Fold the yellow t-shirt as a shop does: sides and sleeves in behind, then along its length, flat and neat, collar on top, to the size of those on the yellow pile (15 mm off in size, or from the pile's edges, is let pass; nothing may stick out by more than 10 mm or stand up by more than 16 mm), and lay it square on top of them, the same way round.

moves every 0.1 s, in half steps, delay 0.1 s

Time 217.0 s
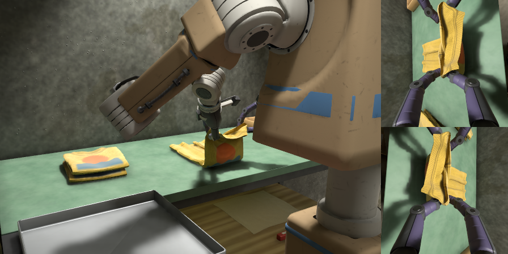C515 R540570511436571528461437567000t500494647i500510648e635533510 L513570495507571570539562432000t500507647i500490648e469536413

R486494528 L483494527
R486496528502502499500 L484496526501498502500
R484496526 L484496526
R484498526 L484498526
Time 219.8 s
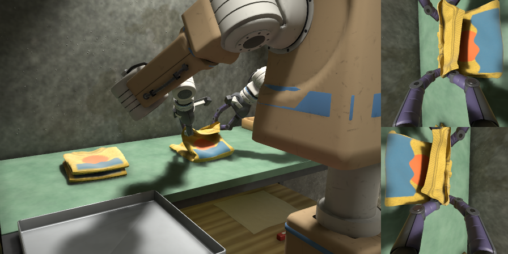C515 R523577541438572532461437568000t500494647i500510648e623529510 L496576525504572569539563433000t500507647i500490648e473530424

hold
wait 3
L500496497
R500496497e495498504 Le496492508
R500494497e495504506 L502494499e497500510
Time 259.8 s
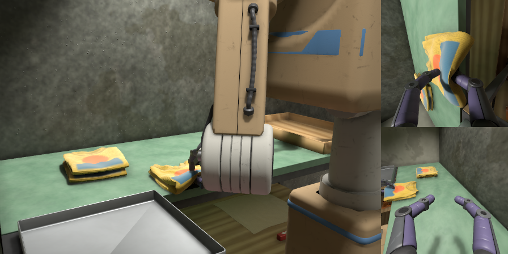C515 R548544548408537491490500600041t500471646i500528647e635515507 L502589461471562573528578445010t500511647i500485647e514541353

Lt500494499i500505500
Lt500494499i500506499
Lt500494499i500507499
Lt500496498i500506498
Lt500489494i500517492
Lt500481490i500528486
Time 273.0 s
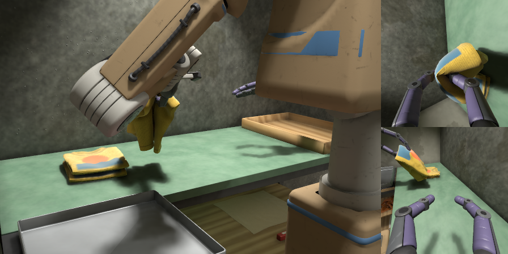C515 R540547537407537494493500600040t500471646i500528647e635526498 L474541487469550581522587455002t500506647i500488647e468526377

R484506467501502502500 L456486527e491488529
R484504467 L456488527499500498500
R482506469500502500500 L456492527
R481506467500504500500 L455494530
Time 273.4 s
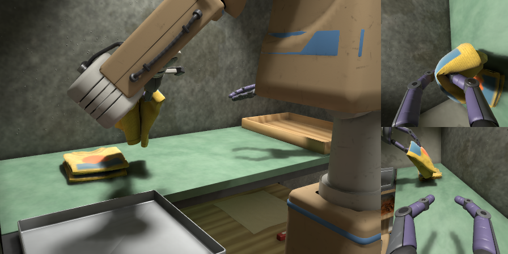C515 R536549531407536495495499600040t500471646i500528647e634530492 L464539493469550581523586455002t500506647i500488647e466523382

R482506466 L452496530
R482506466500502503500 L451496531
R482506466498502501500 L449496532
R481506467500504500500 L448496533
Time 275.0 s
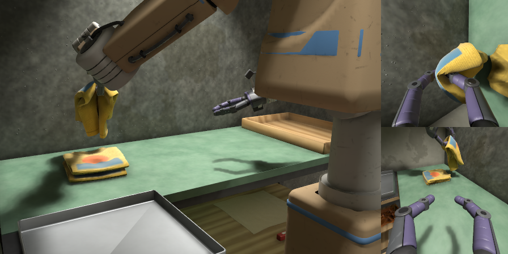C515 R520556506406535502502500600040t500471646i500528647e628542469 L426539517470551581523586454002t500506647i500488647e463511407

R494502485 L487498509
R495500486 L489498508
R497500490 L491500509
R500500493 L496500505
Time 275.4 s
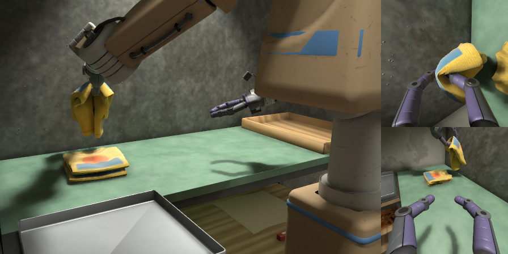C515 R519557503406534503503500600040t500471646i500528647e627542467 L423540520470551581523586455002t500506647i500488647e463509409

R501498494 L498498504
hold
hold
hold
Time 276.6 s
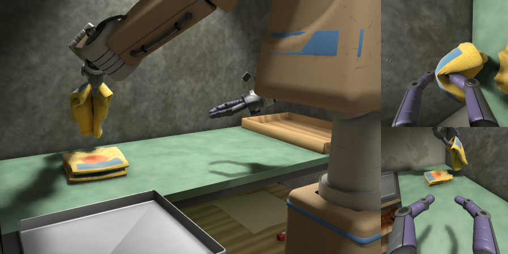C515 R518557502406534503503500600040t500471646i500528647e627542466 L422540521469551581523586455002t500506647i500488647e464508411

hold
hold
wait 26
L505508496
L505520496501502502500
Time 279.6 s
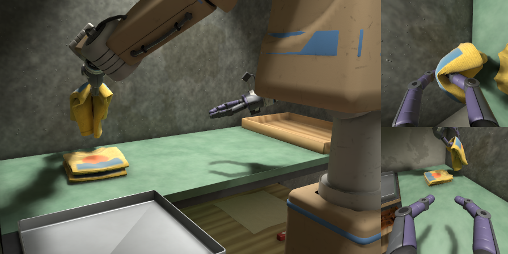C515 R518557502406534503503500600040t500471646i500528647e627542466 L422540521469551581523586455002t500506647i500488647e464508411

L504524499
L504520499
L506518498
L506518498
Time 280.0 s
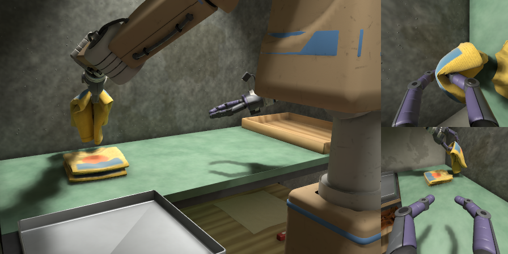C515 R518557502406534503503500600040t500471646i500528647e627542466 L422546521470550581522586455002t500506647i500488647e465510411

L503516498
L503512498
L503510498
L503508498
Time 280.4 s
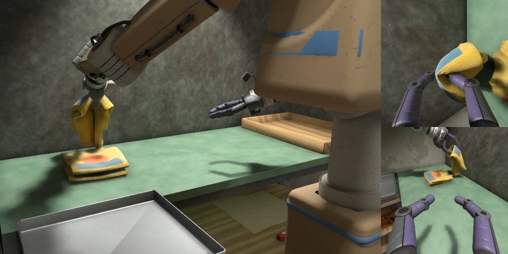C515 R518557502406534503503500600040t500471646i500528647e627542466 L422550521470550581522586455002t500506647i500488647e466511412

L505504496
L507500492
L506498488
L505498484
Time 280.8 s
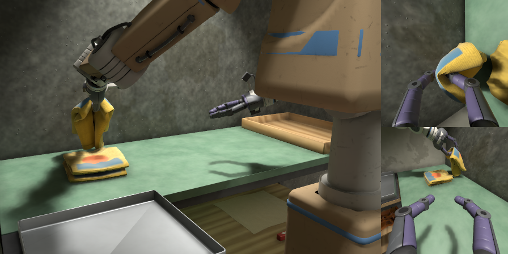C515 R518557502406534503503500600040t500471646i500528647e627542466 L422552520470550581522586455002t500506647i500488647e466512411

L506498481
L507498480
L507498480
L506500481
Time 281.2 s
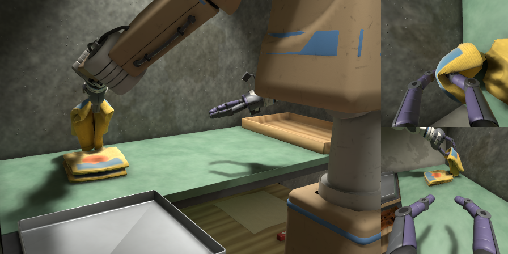C515 R518557502406534503503500600040t500471646i500528647e627542466 L423552516470550581522586455002t500506647i500488647e466514407

L505500484e493500488
L505498484
L504498485
L504500485
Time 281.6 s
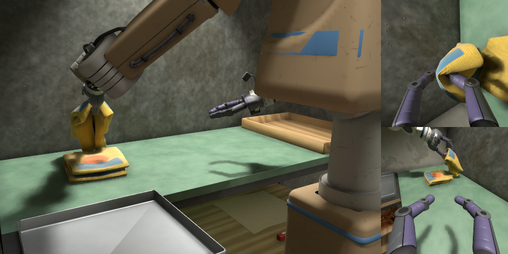C515 R518557502406534503503500600040t500471646i500528647e627542466 L424553513470550581522586455002t500506647i500488647e464515403

L503500483
L501498484
L501500484
L501500484
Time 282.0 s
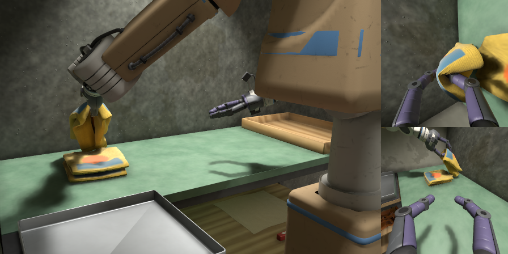C515 R518557502406534503503500600040t500471646i500528647e627542466 L423554509470550581522586455002t500506647i500488647e463516399

hold
hold
L504496499
hold
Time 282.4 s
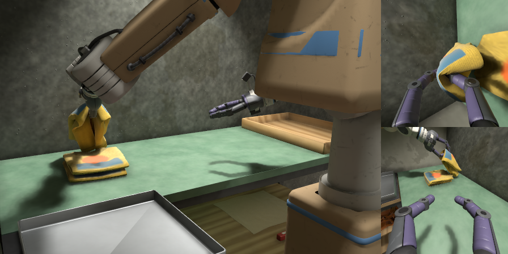C515 R518557502406534503503500600040t500471646i500528647e627542466 L423554508470550581522586455002t500506647i500488647e463517398

hold
hold
hold
hold
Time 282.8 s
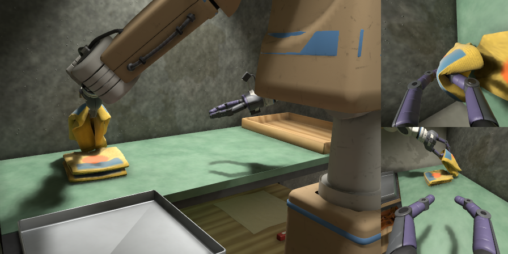C515 R518557502406534503503500600040t500471646i500528647e627542466 L423554508470550581522586455002t500506647i500488647e463517398

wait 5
R504498499500502500500 L498494511
R506498501 L496490525498498501500
R508500504500504500500 L494488529
R510500507500504500500 L496486528
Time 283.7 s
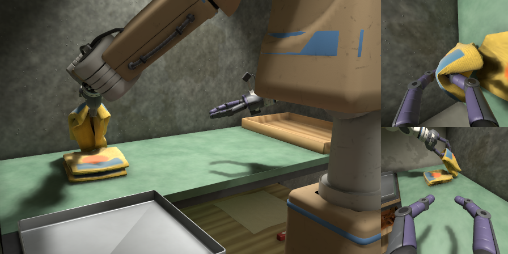C515 R518557502406534504504500600040t500471646i500528647e627543466 L422554511469550581522586454002t500506647i500488647e464516401

R511500509500506500500 L498484521500500500500
R513502511500506500500 L502482516
R514504512500508500500 L502476513
R515504514500508500500 L504472512
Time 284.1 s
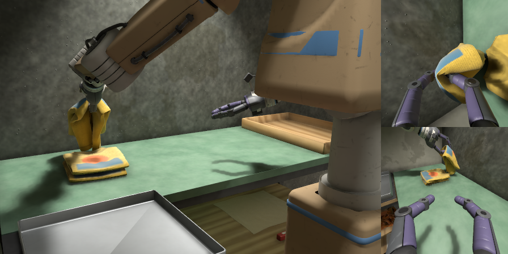C515 R520558505406534507508500600040t500471646i500528647e628543464 L421551516469551581522586454002t500506647i500488647e464513407

R518504514501510502500 L504466509
R519504516501510502500 L506462508
R519506519500512500500 L508462507
R519508519500512500500 L512466506
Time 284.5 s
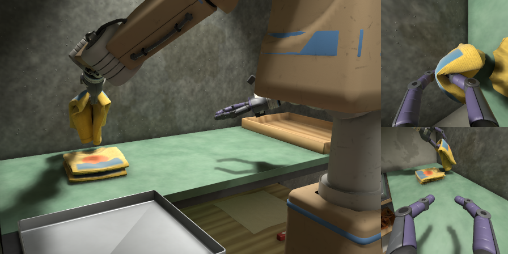C515 R523560508407534514515500599040t500471646i500528647e630544462 L421545519469551581522586454002t500506647i500488647e464510409

R521506519500512500500 L518470504
R521506519500512500500 L522476503
R520506520500512500500 L530480503
R520508520500512500500 L535482504
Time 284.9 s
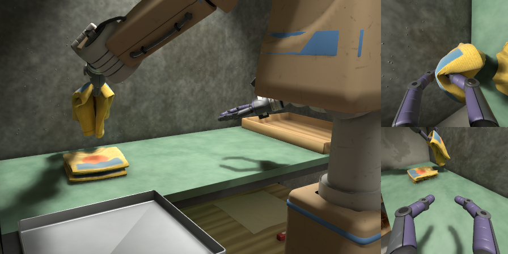C515 R527562513409534522523500597040t500471646i500528647e632545459 L424540520469551580522586454002t500506647i500488647e464509410

R520508517500512500500 L540484503
R520506517500512500500 L542486504500502500500
R519506519500512500500 L545488504
R519506519500512500500 L551488505500504500500
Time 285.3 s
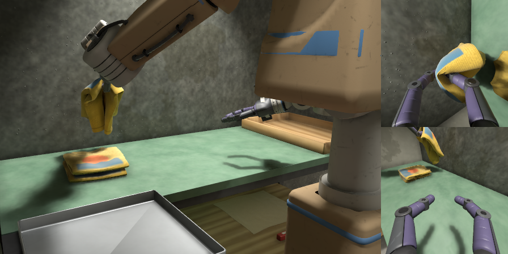C515 R531564518411534530532500595040t500471646i500528647e633545457 L432537522470551581522586454002t500506647i500488647e465511409

R519506516500510500500 L558490505500504500500
R515504514502510499500 L564490506500504500500e508506504
R514504512502508499500 L566488506500506500500
R513504511500508500500 L569488507500508500500
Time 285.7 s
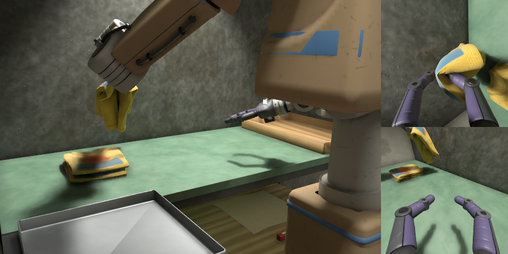C515 R534566522414535537539500592040t500471646i500528647e634545455 L443535523472551581521586454002t500506647i500488647e467514410

R511502509500506500500 L574492506500508500500
R510500507501506502500 L576492506500508500500
R508500504 L576492506500508500500
R504500502500502500500 L574492506500508500500
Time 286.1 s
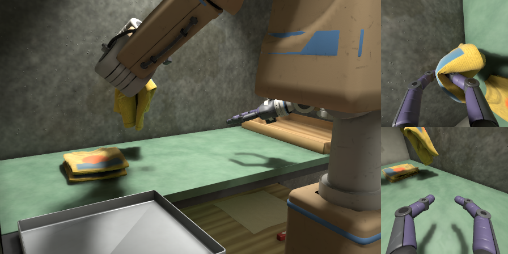C515 R536567524415534541543500590040t500471646i500528647e634545453 L459534525476551583518586452002t500506647i500488647e470516411

L569492507500508500500
L566492506500508500500
R502496499 L560492504500508500500
L555494504500508500500
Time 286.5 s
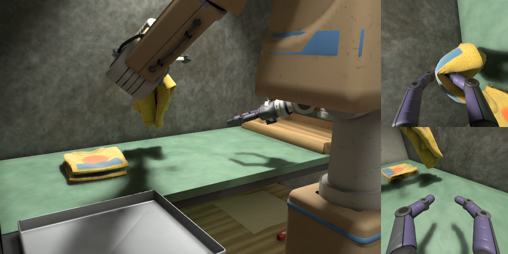C515 R537567525416535541544500590040t500471646i500528647e634545453 L474533527481551584516586451002t500506647i500488647e474518414

L550494503500508500500
L547494503500510500500
L544494503500508500500
L541494502500508500500
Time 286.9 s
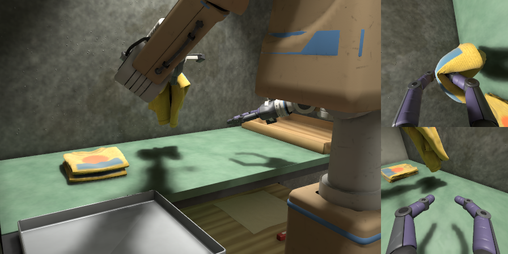C515 R537567525416534542544500590040t500471646i500528647e634545453 L485532528486551585512586450002t500506647i500488647e477519416

L541494502500508500500e505496511
L540496503500506500500
L537494503502506499500
L537494503502506499500
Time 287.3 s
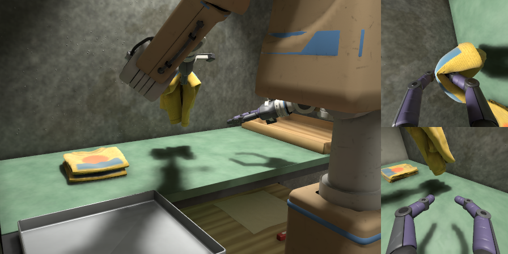C515 R537567525416534542544500590040t500471646i500528647e634546453 L494532529491551585510586450002t500506647i500488647e479519419

L534496502500504500500
L531496502500504500500
L528496502
L526496501
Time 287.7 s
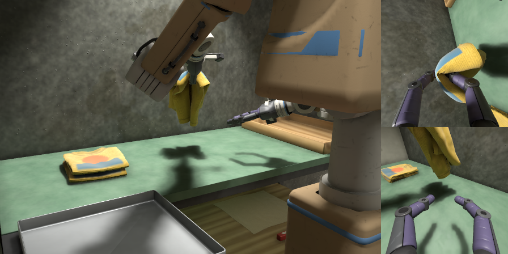C515 R537567525416534542544500590040t500471646i500528647e634546453 L501531530494551586509586450002t500506647i500488647e482520420

hold
L506496498
hold
hold
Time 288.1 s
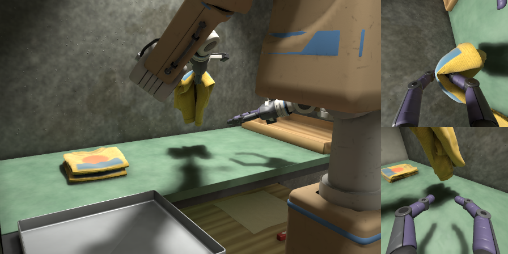C515 R537567525416534542544500590040t500471646i500528647e634546453 L504531531494551586508586450002t500506647i500488647e483520421

hold
hold
R503498500 L500498497
L499498498
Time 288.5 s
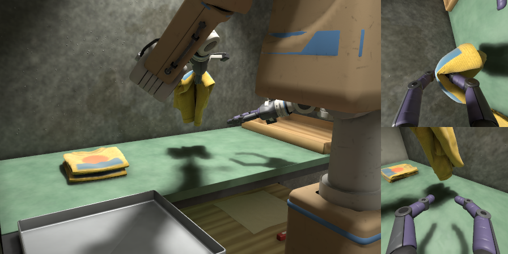C515 R537567525416534542544500590040t500471646i500528647e634546453 L504531531494551586508586450002t500506647i500488647e483520421

hold
hold
hold
hold
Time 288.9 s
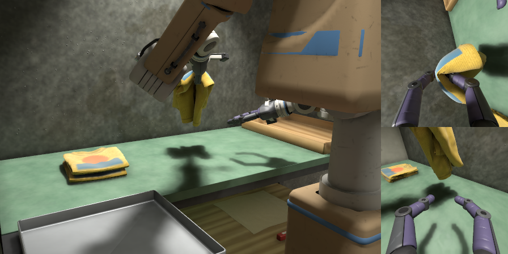C515 R537567525416534542544500590040t500471646i500528647e634546453 L504531531494551586508586450002t500506647i500488647e483520421

hold
hold
hold
hold
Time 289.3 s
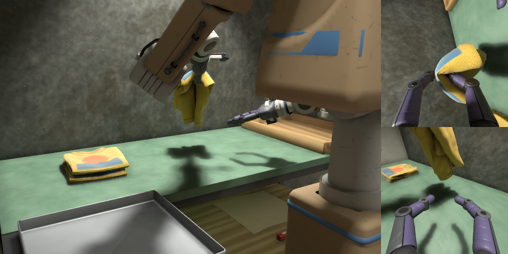C515 R537567525416534542544500590040t500471646i500528647e634546453 L504531531494551586508586450002t500506647i500488647e483520421

hold
hold
hold
hold
hold
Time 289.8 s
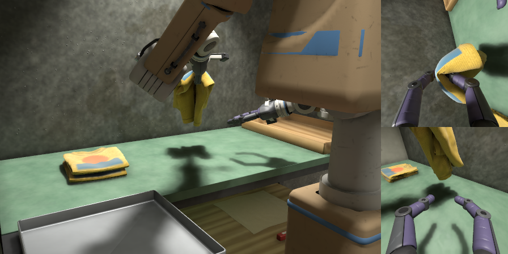C515 R537567525416534542544500590040t500471646i500528647e634546453 L504531531494551586508586450002t500506647i500488647e483520421

hold
hold
hold
hold
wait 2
